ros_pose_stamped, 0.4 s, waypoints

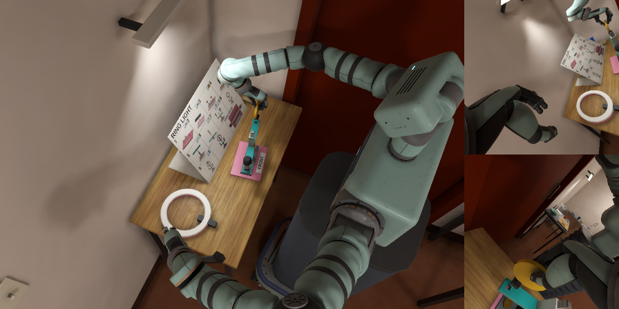R 461 -200 259, -4 -4 -100, -98 -22 5, 3, tips 13 30 104, 20 46 105, 5 46 105. L 379 416 410, 16 -7 -98, -89 42 -17, 33, tips 13 -16 104, 20 -62 105, 6 -62 105. Base. Camera 121 570 1364, 25 -42 -87, -86 -52 1
right_pose: {position: {x: 0.4613, y: -0.2004, z: 0.2594}, orientation: {x: 0.779, y: -0.626, z: -0.004, w: 0.027}}
right_gripper: {position: 0.0030}
right_thumb: {thumb_x: 0.0132, thumb_y: 0.0304, thumb_z: 0.1041}
right_index: {index_x: 0.0198, index_y: 0.0457, index_z: 0.1053}
right_middle: {middle_x: 0.0054, middle_y: 0.0464, middle_z: 0.1048}
left_pose: {position: {x: 0.3791, y: 0.4158, z: 0.4098}, orientation: {x: -0.535, y: 0.840, z: -0.073, w: 0.048}}
left_gripper: {position: 0.0334}
left_thumb: {thumb_x: 0.0128, thumb_y: -0.0161, thumb_z: 0.1041}
left_index: {index_x: 0.0204, index_y: -0.0621, index_z: 0.1055}
left_middle: {middle_x: 0.0059, middle_y: -0.0621, middle_z: 0.1053}
base: {forward: 0.0000, left: 0.0000, turn_left: 0.000}

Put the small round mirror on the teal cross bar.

right_pose: {position: {x: 0.4619, y: -0.1996, z: 0.2438}, orientation: {x: 0.823, y: -0.567, z: 0.002, w: 0.027}}
right_gripper: {position: 0.0006}
right_thumb: {thumb_x: 0.0149, thumb_y: 0.0445, thumb_z: 0.0991}
right_index: {index_x: 0.0180, index_y: 0.0374, index_z: 0.1024}
right_middle: {middle_x: 0.0044, middle_y: 0.0392, middle_z: 0.1020}
left_pose: {position: {x: 0.3787, y: 0.4151, z: 0.4103}, orientation: {x: -0.533, y: 0.841, z: -0.080, w: 0.046}}
left_gripper: {position: 0.0330}
left_thumb: {thumb_x: 0.0126, thumb_y: -0.0160, thumb_z: 0.1041}
left_index: {index_x: 0.0204, index_y: -0.0622, index_z: 0.1055}
left_middle: {middle_x: 0.0058, middle_y: -0.0614, middle_z: 0.1053}
base: {forward: 0.0006, left: -0.0004, turn_left: 0.000}
